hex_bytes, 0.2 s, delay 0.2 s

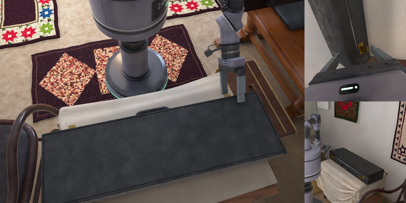R 316 710 384, 16 68 -71, -15 73 67, 110. Camera 1412, 1 90 45, 100 -1 0

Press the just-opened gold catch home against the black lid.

8037FE807800800800000
